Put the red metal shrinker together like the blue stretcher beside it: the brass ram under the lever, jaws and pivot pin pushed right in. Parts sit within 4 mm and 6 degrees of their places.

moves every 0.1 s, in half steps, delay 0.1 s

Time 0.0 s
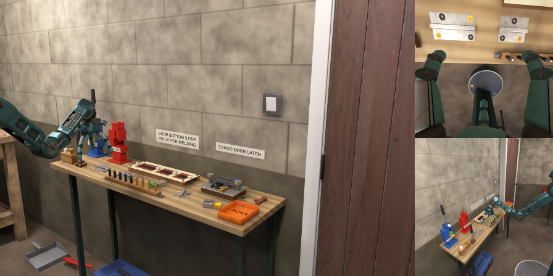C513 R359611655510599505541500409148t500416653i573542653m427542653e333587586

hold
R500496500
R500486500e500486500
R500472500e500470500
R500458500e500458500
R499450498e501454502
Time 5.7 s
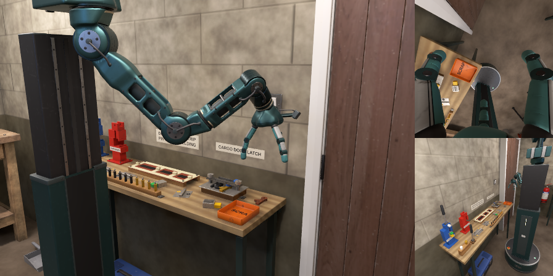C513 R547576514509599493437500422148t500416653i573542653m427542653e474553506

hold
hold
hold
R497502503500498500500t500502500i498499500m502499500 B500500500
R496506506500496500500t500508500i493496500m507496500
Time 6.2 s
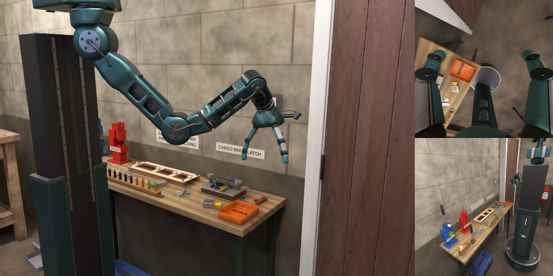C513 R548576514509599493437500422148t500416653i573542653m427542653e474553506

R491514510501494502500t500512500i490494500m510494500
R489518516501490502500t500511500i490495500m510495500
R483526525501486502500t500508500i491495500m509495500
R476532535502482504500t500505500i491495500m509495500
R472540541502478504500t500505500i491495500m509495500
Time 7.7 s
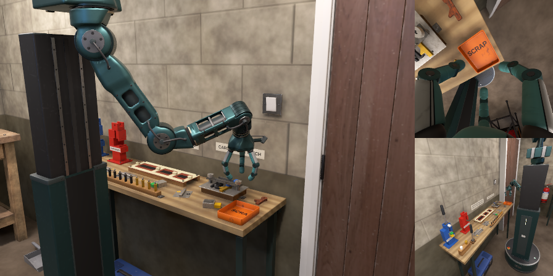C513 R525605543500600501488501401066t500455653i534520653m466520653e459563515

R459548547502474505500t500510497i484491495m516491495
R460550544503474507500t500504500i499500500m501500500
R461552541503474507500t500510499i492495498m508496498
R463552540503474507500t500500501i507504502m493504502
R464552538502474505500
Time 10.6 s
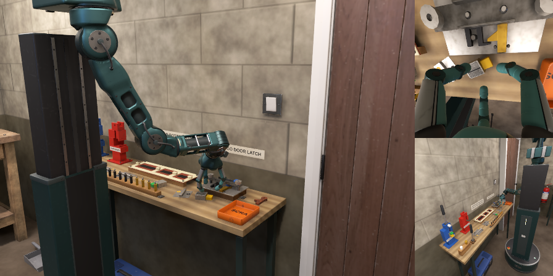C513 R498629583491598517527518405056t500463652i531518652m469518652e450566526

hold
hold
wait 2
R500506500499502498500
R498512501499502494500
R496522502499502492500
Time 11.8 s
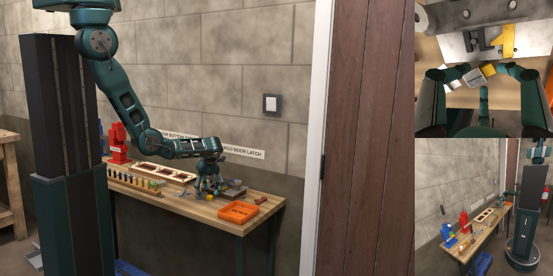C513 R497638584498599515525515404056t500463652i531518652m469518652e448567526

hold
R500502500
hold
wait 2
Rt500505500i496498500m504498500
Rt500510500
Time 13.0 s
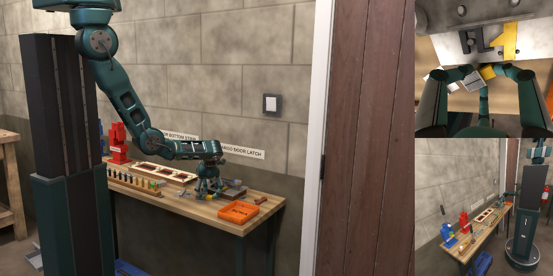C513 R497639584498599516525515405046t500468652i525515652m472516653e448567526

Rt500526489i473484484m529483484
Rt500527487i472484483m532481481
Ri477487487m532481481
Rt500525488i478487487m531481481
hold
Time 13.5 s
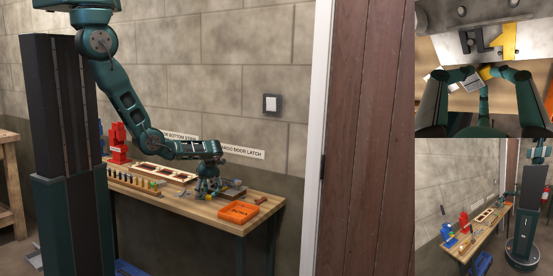C513 R498639584498599516525516405035t500473651i518511650m474515652e448567526

Rt500523490i480488488m531481482
R498504501t500518492i479488487m529483484
R498498501i480489488m528484485
R497488499t500517493i481489488m527485485
R497474499t500516493i483490489m525485486
R493458494t500516493i486492491m523487488
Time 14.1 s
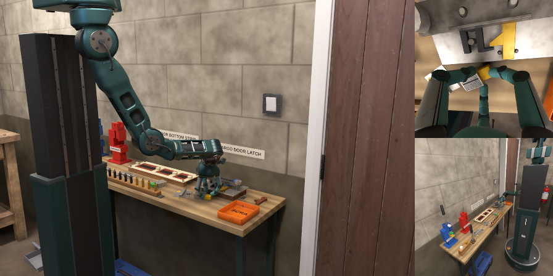C513 R497637584498599516525515405030t500474651i515509649m476514651e447567526

R485446487t500515494i490494494m520488490
R473440475t500508498i497498500m510494496
R464436463t500485508i518510510m484509509
R459438461
R474462476
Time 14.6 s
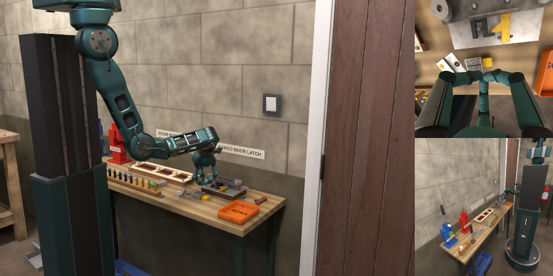C513 R491622578499599516525516405016t500481650i513507648m486508649e438571519

Rt500497500
R500502500
Rt500499500
hold
hold
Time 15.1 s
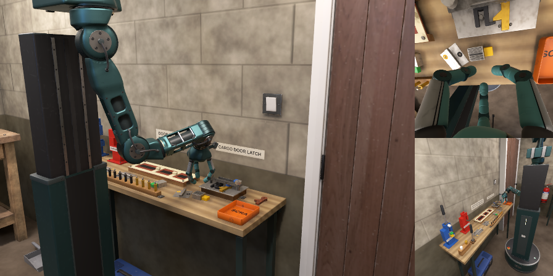C513 R489619576498599516525515405036t500474652i523513652m477513652e437572519

R501504502500504500500t500497500i503502500m498501500
R502510505499508503500t500492500i508504500m493504500
R507520510497514503500t500490500i509505500m492505500
R511526515498520505500t500493500
R513534518498526505500
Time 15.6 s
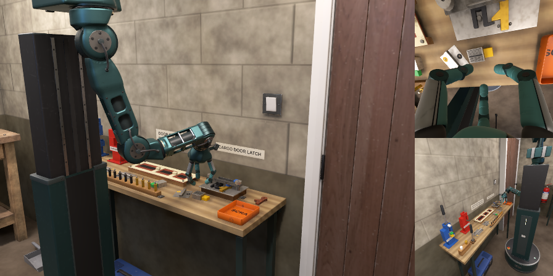C513 R490622578497599514518515403052t500465652i530517652m471517652e438571520

R514538522496528506500
R513538520496528506500
R512530517498524505500
R509522511500516504500
R507512506501510502500
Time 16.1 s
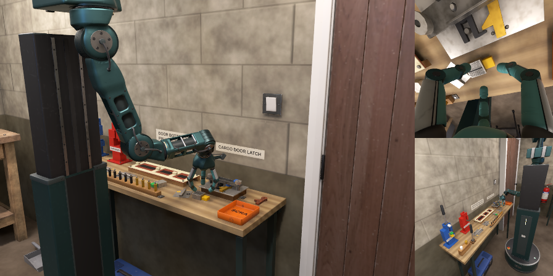C513 R493631583495599513494512401057t500463652i532518652m468518652e440570523

R502506504
R498502501500502500500
hold
R500500500
hold
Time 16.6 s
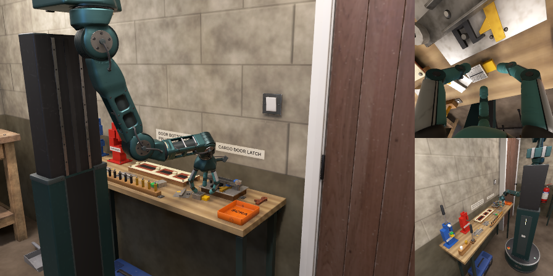C513 R494633583494599513491513401057t500463652i532518652m468518652e440570523

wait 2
R500504500
R499510498
R501518497
R501524497
R500528500
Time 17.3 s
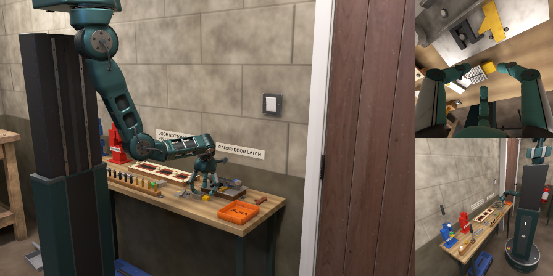C513 R494635583494599513491513401057t500463652i532518652m468518652e441570523

R500526500
R501520502
R501512502
R500506500
hold
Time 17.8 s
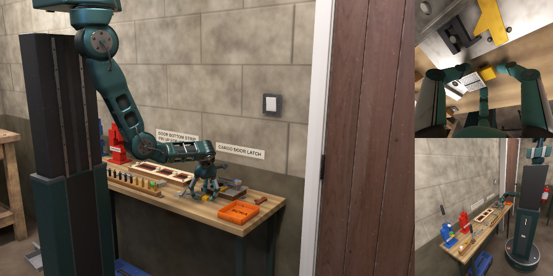C513 R494640583494599513491513401056t500463652i532518652m468518652e442570524

hold
hold
Ri501500501
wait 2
Rt500505500i496498500m504498500
Rt500510500
R497502499t500505500m504498500
Rt500505500i496498500m504498500
Rt500499500i496498500m500500501
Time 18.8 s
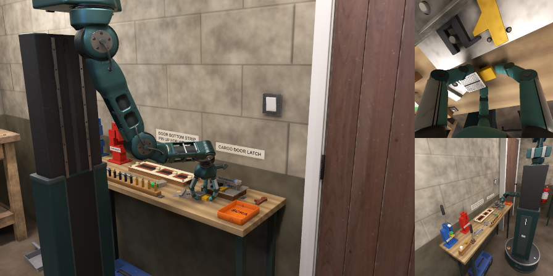C513 R494641583494599513491513401047t500469653i528516652m472516652e441570523

Rm499500500
Rt500502499i499500500m502499499
Rt500513496i488493495m515491494
Rt500523491i476486488m527484487
Rt500528487i469482481m534481480
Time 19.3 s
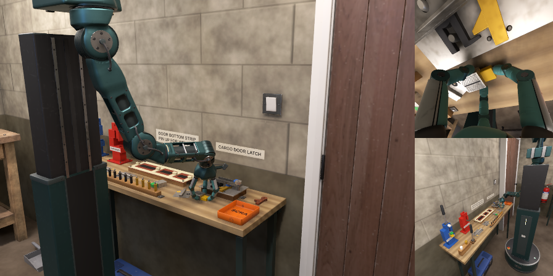C513 R494641583494599513491512401041t500472652i523513651m473515652e441570523

Rt500526488i472484483m532481482
Rt500524489i479488488m530483484
Rt500521491i485491492m527484486
Rt500520491i487492493m525485487
Rt500519492i488493494m524485488
R500496500t500518493i489494495m522486490
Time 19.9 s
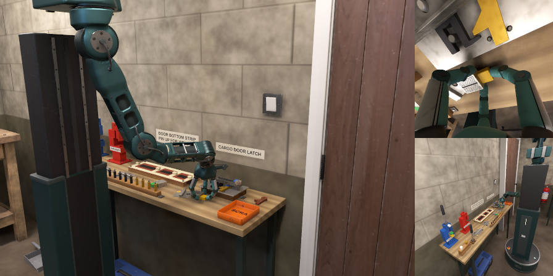C513 R494641583494599513491512401036t500472652i518511650m474515652e441570524

R500490500t500517493i489494495m522486490
R500480500i490495495m521486490
R499466498m520486490
R493450494t500516493i491495496m520486490
R489434490i491496496m520486490
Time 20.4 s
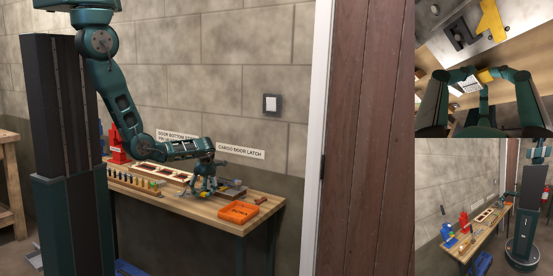C513 R493634583494599513491513401037t500472652i519511650m473515652e440571522

R481422482i491496496m520485490
R475412474m521484489
R469412470t499517493i491496496m521484489
R470416472i491496496m521484489
R477434477i491496496m520484490
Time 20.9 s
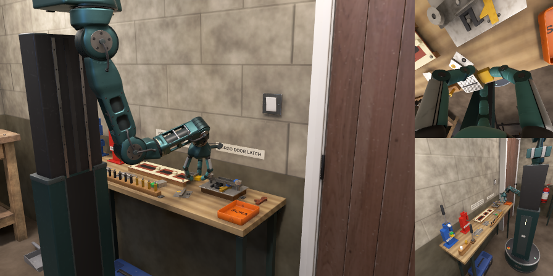C513 R487613577495599513491513401037t500472652i519511650m473515652e433573518

R485456485t499517493i491496496m519484490
R492476492t499517493i491496496m520483489
R498488496t499517493i491496496m520483489
Rt499517493i491496497m520483490
R500496500t499517493i491496497m520483490
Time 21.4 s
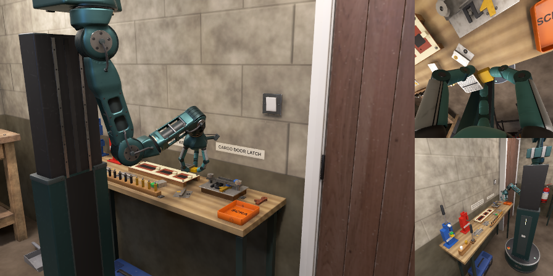C513 R485607574494599513491512401037t500472652i519511650m473515652e432573517

Rt499517493i492497497m519483490
Rt499516493i492497497m519483490
Rt499516493i493497497m518483490
Rt499516493i493498497m518483490
Rt499516493i493498497m518483490
Ri493498498m519483490 B500500496
Rt499517493i493497498m520482489 B500500484
Rt499518492i492497497m520482488 B500500466
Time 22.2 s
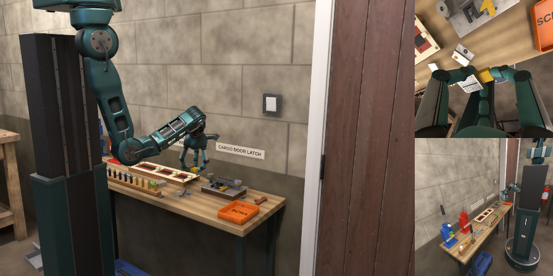C513 R485607574494599513490512401037t500472652i519511650m473515652e432573517

R501498497t499517493i493497497m519482489 B500500449
Rt499516493i493498497m518482489 B500500437
Rt499516493i494498498m518482490 B500500432
Rt499516493i494499498m518482490 B500500432
Rt499517493i494498498m518482489 B500500438
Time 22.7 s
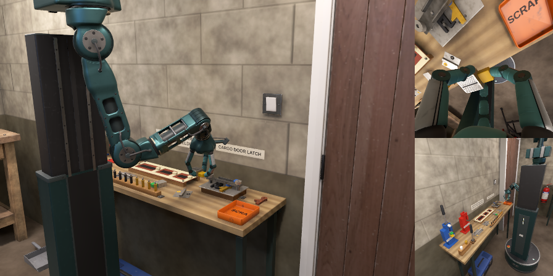C513 R494607555497599514471512405037t500472652i519511650m473515652e431573510

Rt499517493i494498498m518482489 B500500449
Rt499517493i494499498m518482489 B500500464
Rt499517493i494499498m518482489 B500500482
Rt499517493i495499498m518482489 B497500498
R499498503t499517493i495499498m518481489 B491500511
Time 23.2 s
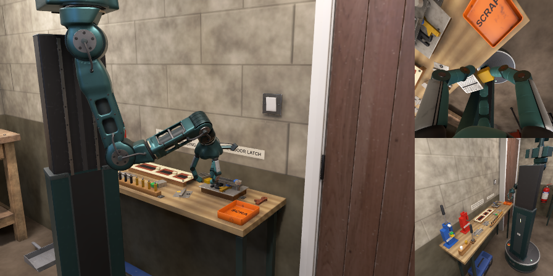C513 R498607542499599514458513410037t500472652i519511650m473515652e430573507

Rt499517493i494499498m518481489 B482500520
Rt499517493i494499499m519481489 B473499529
Rt499518492i494499498m519480488 B464499536
R494496507t499518492i494499498m519480488 B456498543
Rt499517493i494499498m518480489 B449498550
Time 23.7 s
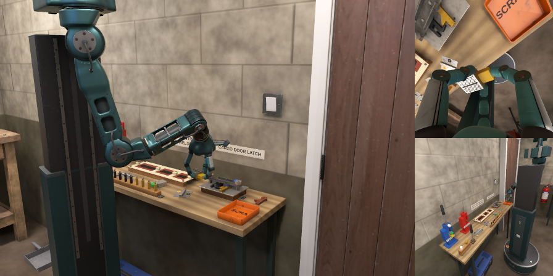C513 R488607561498599514466513407037t500472652i519511650m473515652e422573522

Rt499517493i494499499m518480489 B444497557
Rt499517493i495500499m518480489 B438497562
Rt499517493i495500499m518480489 B434496566
R496496502t499517493i495500498m517480489 B430495570
R495496502t499517493i495500498m517480489 B429495572
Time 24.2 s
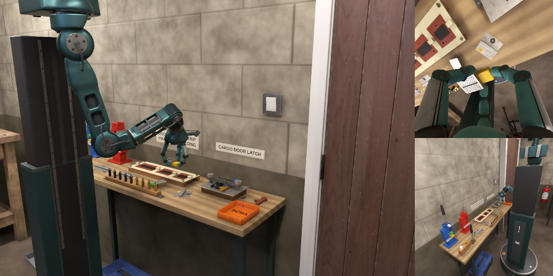C513 R456607604495599513488512402037t500472652i519511651m473515652e399573551

Rt499516493i495500498m517481489 B427495572
Rt499517493i495500499m518480489 B427495572
Rt499518492i494500498m519480488 B428495572
Rt499518492i494499498m519479488 B430495569
Rt499518492i494500498m519479488 B433495566
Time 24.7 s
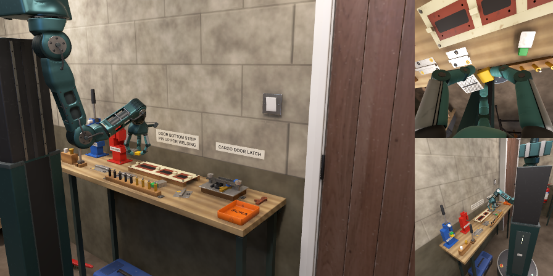C513 R406607644492599511514512402037t500472652i519511650m474515652e365573578

Rt499518492i494500499m519479488 B437496562
Rt499518492i494500499m519479488 B443496555
Rt499518492i494500499m519479488 B449497550
Rt499518492i494500498m519479488 B456498543
R505498496t499518492i494500498m518479488 B463498535
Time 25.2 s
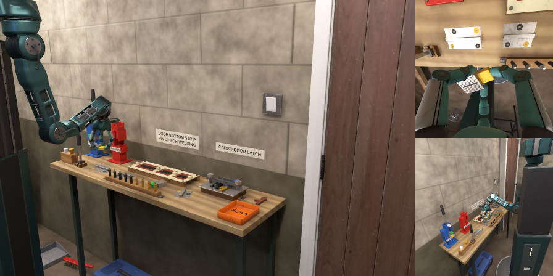C513 R358607665490599509535512407037t500472652i519511651m474515652e335573591

Rt499517493i495500499m518480489 B472498528
R505498498t499517493i495501499m518480489 B480499519
Rt499517493i495501499m518480489 B489499510
Rt499517493i495501499m518480489
Rt499517493i495501499m517480489
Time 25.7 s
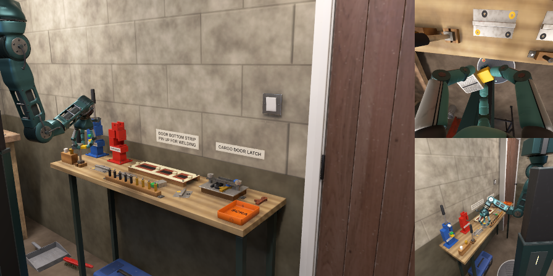C513 R340607669489599508542512410037t500472652i520511651m473515652e325573594

Rt499517493i495501499m517480489
Rt499517493i495501499m517480489
Rt499517493i495501499m517480489
Rt499517493i495501499m517480489
Rt499517493i495501499m517480489
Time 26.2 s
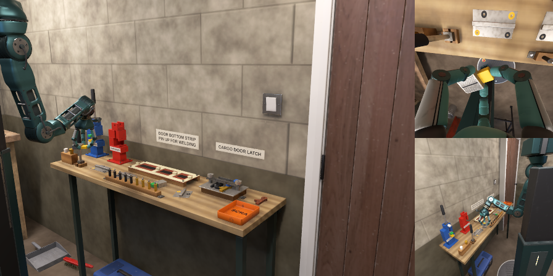C513 R341607669489599508542512410037t500472652i520511651m473515652e325573594

R502498499t499517493i495501499m517480489
Rt499517493i495501499m517480489
Rt499517493i495501499m517480489
Rt499517493i495501499m517480489
R497506499t499517493i495501499m517480489e500508500
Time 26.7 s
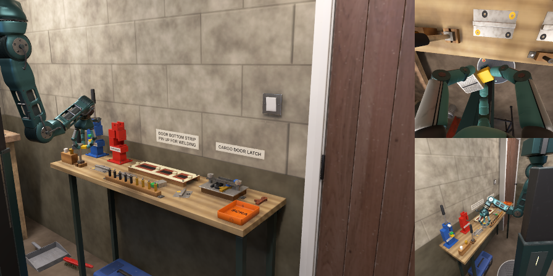C513 R341607669488599508542512410037t500472652i520511651m473515652e325573594

R499520498t499517493i495501499m517480489e500524500
R499538498t499517493i495501499m517480489e500538500
R502548499t499517493i495502499m517480489e500544500
R500552500t499517493i495502499m517480489e499544498
R500546500t499517493i495502499m517480489e500542500
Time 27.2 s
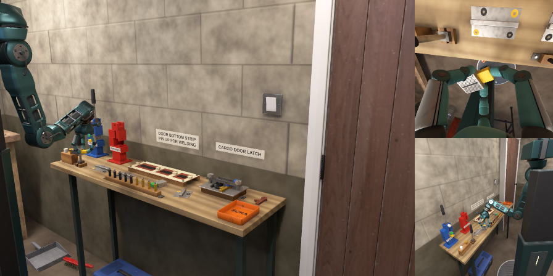C513 R341616669489599508542512410037t500472652i520511651m473515652e325582593

R499540498t499517493i495502499m517480489e500542500
R500538500t499517493i495502499m517480489e501542502
R500532500t499517493i495502499m517480489e502542504
R500518500t499517493i495502499m517480490e502532505
Rt499517493i495502499m517480490
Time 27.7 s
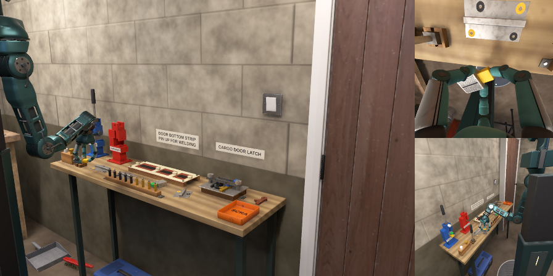C513 R341627669489599508542512410037t500472652i520511651m473515652e325592594

Rt499517493i495502499m517480489
Rt499517493i495502499m517480489
Rt499517493i495502499m517480490
Rt499517493i495502499m517480490
R500498500499498498500t499517493i495502499m517480490
R500498500500496496500t499517493i495502499m517480490
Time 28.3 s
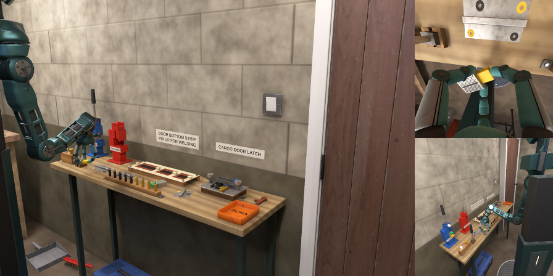C513 R341627669489599508542512410037t500472652i520511651m473515652e325593594

R501496502501490488500t499516493i495502499m517480490
R502496504501484482500t499516493i495502499m517480490
R502496505501478478500t499516493i495502499m517480490
R503496507501474473500t499517493i495502499m517480489
R503494507500474471500t499517493i495502499m517480489
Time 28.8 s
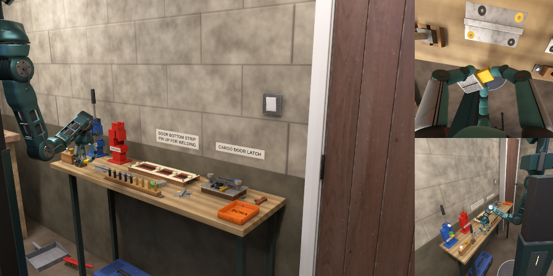C513 R342626670502600508555506417037t500472652i520511651m473515652e324592595

R503494507501472473500t499517493i495502499m517480489
R503496507501472473500t499517493i495502499m517480489
R503496507499472474500t499517493i495502499m517480489
R502496505499472474500t499517493i495502499m517480489
R503496507499470474500t499517493i495502499m517480489
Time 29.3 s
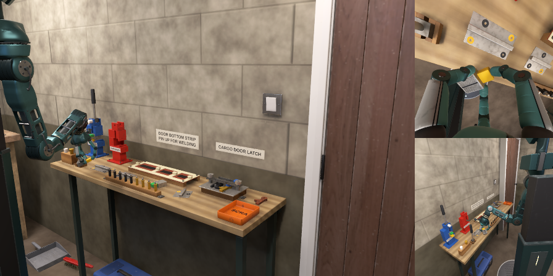C513 R344626673525596512574489433037t500472652i520511651m473515652e322592596

R502498505499470474500t499517493i495502499m517480489
R501496506498470477500t499517493i495502499m517480489
R502496505498470477500t499517493i495502499m517480489
R503496507498470477500t499517493i495502499m517480490
R503498507498468477500t499517493i495502499m517480490
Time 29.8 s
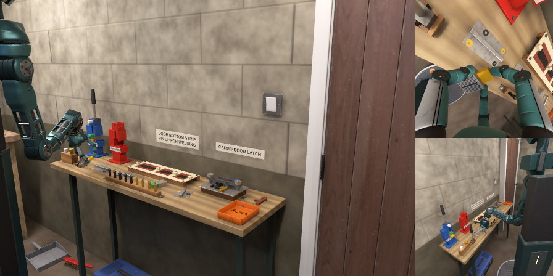C513 R345625675542588521584470456037t500472652i520511651m473515652e320593595

R501498508498468477500t499517493i495502499m517480489
R503496507498468477500t499517493i495502499m517480489
R502496505497468477500t499517493i495502499m517480490
R502496505497468477500t499517493i495502499m517480490
R503498507497468477500t499517493i495502499m517480490
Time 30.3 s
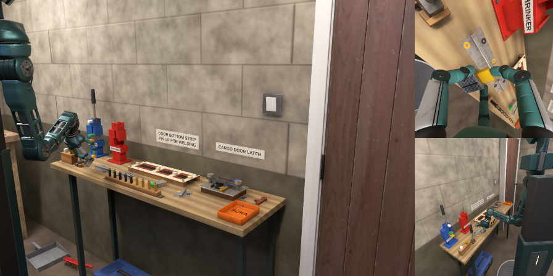C513 R346624677552579533585451482037t500472652i520511651m473515652e319593594

R503496507497468479500t499517493i495502499m517480489
R503496507496468480500t499517493i495502499m517480490
R503496507495468478500t499517493i495502499m517480490
R503498507495468478500t499517493i495502499m517480490
R503496507496466480500t499517493i495502499m517480490
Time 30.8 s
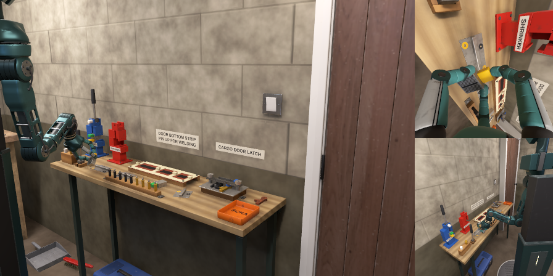C513 R347624680555569547575435508037t500472652i520511651m473515652e319593592

R503496507494466481500t499517493i495502499m517480490
R505496506494468481500t499517493i495502499m517480490
R505496506493468479500t499517493i495502499m517480490
R503496507493466479500t499517493i495502499m517480490
R504496509494466481500t499517493i495502499m517480490
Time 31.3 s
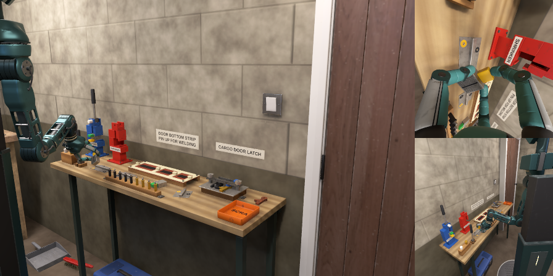C513 R348623682551562559556424532037t500472652i520511651m473515652e319593591

R504496509492466482500t499517493i495502499m517480490
R504494509491466480500t499517493i495502499m517480490
R504494509491468480500t499517493i495502499m517480490
R506494508491468480500t499517493i495502499m517480490
R504494509490466483500t499517493i495502499m517480490
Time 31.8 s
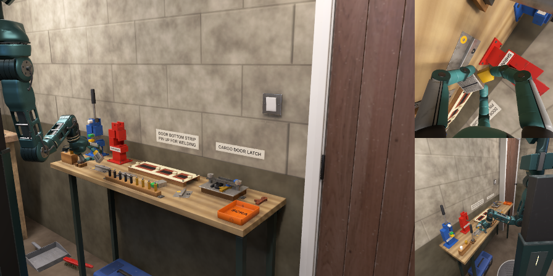C513 R349622685541559569530419551037t500472652i520511651m474515652e319593592

R504496509490466483500t499517493i495502499m517480490
R504496509489468481500t499517493i495502499m517480490
R504494509489468481500t499517493i495502499m517480490
R504492509487468482500t499517493i495502499m517480490
R504494509487468482500t499517493i494502499m517480490
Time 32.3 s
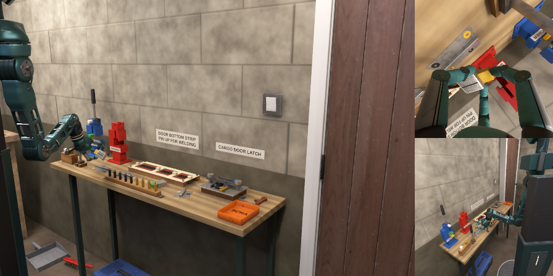C513 R350621688529560574499423563037t500472652i520511651m474515652e320593595

R504494509486466482500t499517493i494502499m517480490
R505494511486466482500t499517493i494502499m517480490
R505494511486468482500t499517493i495502499m517480490
R504494509485470481500t499516493i495502499m517480490
R502492510485470481500t499516493i495502499m516480490
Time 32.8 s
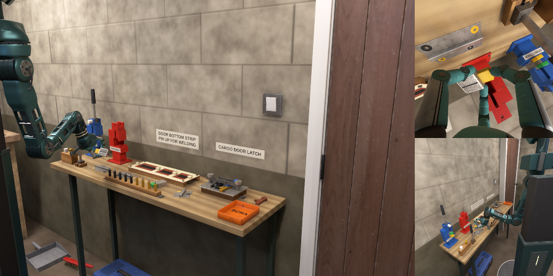C513 R351620691516566573468434568037t500472652i520511651m474515652e322591600

R502494510484468483500t499516493i495502499m516481490
R503492512484468483500t499517493i495502499m518480489
R505494511483470481500t499517493i494502499m518479489
R505492511483470481500t499517493i494502499m518479489
R503494512481470482500t499517493i494502498m517480489
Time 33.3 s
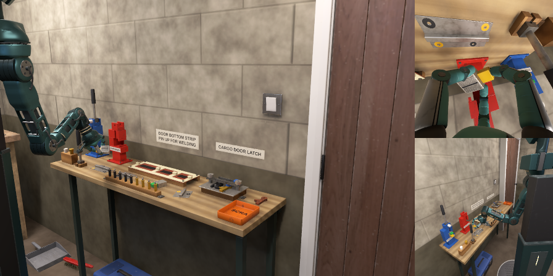C513 R352620693508575565440451563037t500472652i520511651m474515652e323589607

R503492512481470482500t499517493i494502498m517480489
R503492512481470482500t499517493i495502499m517480490
R502492510479472483500t499517493i494502499m518480489
R503492512479472483500t499518493i494502499m519479488
R503492512479474483500t499518492i493502498m518479488
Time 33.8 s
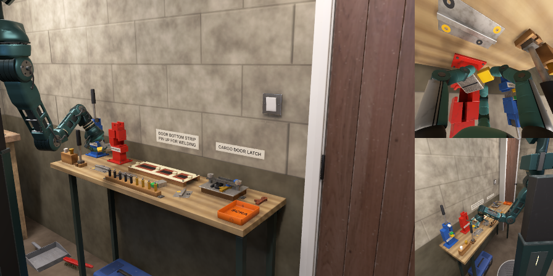C513 R353618696504585552418473551037t500472652i520511651m474515652e324586615

R503492512477474482500t499518493i494502499m518479489
R501492513477474482500t499518493i494502499m517479489
R501492513477474482500t499518493i494502499m518479489
R503492512477476482500t499518493i494502499m517479489
R503492512475476483500t499517492i494502498m517480489
